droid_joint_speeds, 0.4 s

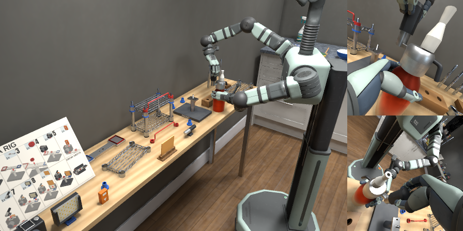R joints 124 19 -3 66 -69 -75 -75, 493 -229 259, 1 -1 -100, -57 82 -1, 26, tips 12 20 104, 19 58 105, 4 60 105, -10 53 102. L joints 67 -7 57 79 -34 46 -23, 450 -266 120, 13 -95 -27, -99 -14 -1, 70, tips 13 2 105, 17 -82 106, 3 -79 107, -11 -81 104. Torso joints 836. Base. Camera 428 1490 914, 16 -86 -49, -98 -18 1

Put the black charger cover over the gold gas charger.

[0.53, -0.28, -0.74, 0.95, 0.40, 1.32, 0.30, 0.86, 0.000, 0.000, 0.000, 0.000, 0.000, 0.000, 0.000, 0.000, 0.000, 0.000, 0.000, 0.000, 0.00, 0.00, 0.00, 0.01, -0.01, 0.01, -0.01, 0.32, 0.000, 0.000, 0.000, 0.000, 0.000, 0.000, 0.000, 0.000, 0.000, 0.000, 0.000, 0.000, 0.000, 0.000, 0.000, 0.000]
